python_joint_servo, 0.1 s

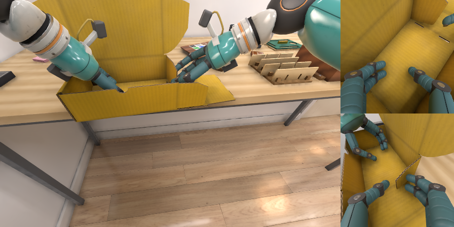R joints 36 34 -21 98 72 -64 52, 509 -75 843, 28 73 -62, 93 -37 -1, 34, tips 0 -25 146, 12 27 147, -12 24 147. L joints 33 10 -10 108 24 -95 66, 498 87 823, 38 -34 -86, -77 -63 -9, 47, tips 0 32 145, 12 -32 146, -12 -31 147. Torso joints 469. Base. Head -8 44. Camera 187 -11 1023, 72 -10 -69, -13 -99 0
right.servo_j([0.625, 0.589, -0.361, 1.710, 1.250, -1.113, 0.909])
right.gripper.move(0.034)
right.move_thumb(0.000, -0.025, 0.146)
right.move_index(0.012, 0.027, 0.147)
right.move_middle(-0.012, 0.024, 0.147)
left.servo_j([0.580, 0.169, -0.177, 1.877, 0.426, -1.664, 1.157])
left.gripper.move(0.047)
left.move_thumb(0.000, 0.032, 0.145)
left.move_index(0.012, -0.032, 0.146)
left.move_middle(-0.012, -0.031, 0.147)
torso.move(0.469)
base.move(0.000, 0.000, 0.000)
head.move(-0.133, 0.767)

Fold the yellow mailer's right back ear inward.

right.servo_j([0.642, 0.555, -0.392, 1.728, 1.199, -1.106, 0.960])
right.gripper.move(0.032)
right.move_thumb(0.000, -0.026, 0.145)
right.move_index(0.012, 0.022, 0.146)
left.servo_j([0.569, 0.167, -0.194, 1.858, 0.402, -1.638, 1.154])
left.gripper.move(0.059)
left.move_thumb(0.000, 0.043, 0.147)
left.move_index(0.012, -0.033, 0.146)
left.move_middle(-0.012, -0.032, 0.147)
torso.move(0.468)
